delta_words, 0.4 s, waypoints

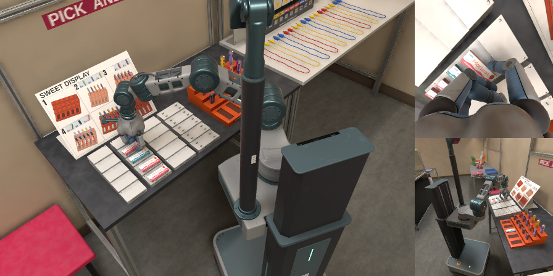R -353 970 937, -9 100 2, 68 5 73, 0, tips 0 23 127, 23 0 159, 0 -18 94, -23 0 159. Base. Camera 1875, -4 71 70, 100 6 0

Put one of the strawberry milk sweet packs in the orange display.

R up 2 open 1t500505494i481500493m500495501r518500493 B500500501
